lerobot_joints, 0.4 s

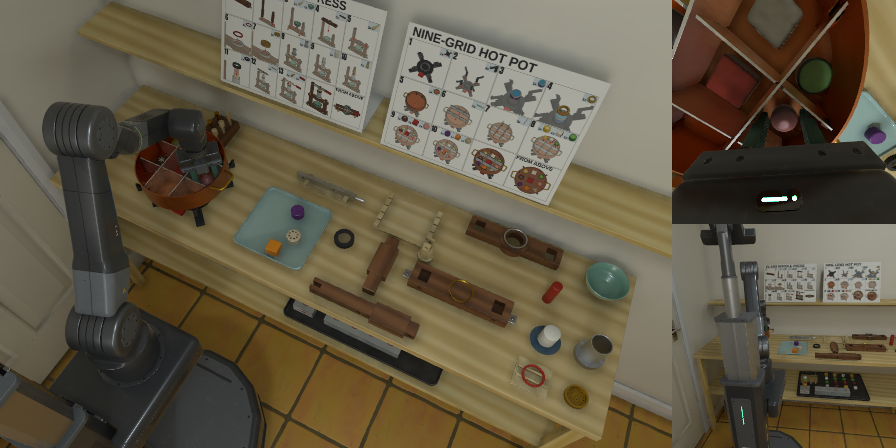R joints -18 41 85 0 54 -26, 563 99 123, 0 0 -100, 71 -71 0, 44. Torso joints 441. Base. Camera -96 -641 1336, 48 24 -85, 44 -90 0
{"j1.pos": -18.5, "j2.pos": 41.0, "j3.pos": 85.0, "j4.pos": -0.1, "j5.pos": 53.8, "j6.pos": -26.5, "grip.pos": 40, "t1.pos": 440.9, "forward.pos": 0.0, "left.pos": 0.0, "turn_left.pos": 0.0}

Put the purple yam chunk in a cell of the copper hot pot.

{"j1.pos": -18.5, "j2.pos": 37.9, "j3.pos": 83.6, "j4.pos": -0.1, "j5.pos": 58.3, "j6.pos": -26.5, "grip.pos": 40, "t1.pos": 441.0, "forward.pos": 0.0, "left.pos": 0.1, "turn_left.pos": 0.0}
